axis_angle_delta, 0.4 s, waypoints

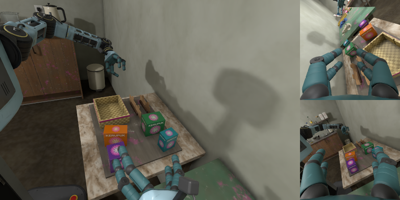R 503 -161 1055, -10 98 -16, 93 4 -36, 112, tips 19 -66 131, 19 66 131, -19 66 131, -19 -66 131. L 413 427 1001, 38 -86 -33, -68 -2 -73, 33, tips 19 22 132, 19 -27 132, -19 -27 132, -19 27 132. Base. Camera 452 -352 1360, 16 80 -57, 99 -13 10

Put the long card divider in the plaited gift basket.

right position: 0.0 0.0 0.0; rotation: 0.78 -0.52 0.34 0.1
left position: 2.6 -1.6 -3.4; rotation: 0.45 -0.56 -0.70 21.8; gripper: 1.7; thumb: 0.0 -0.6 -0.1; index: 0.0 1.0 -0.2; middle: 0.0 1.0 -0.2; ring: 0.0 -1.0 -0.2
base: 0.0 0.0 0.0
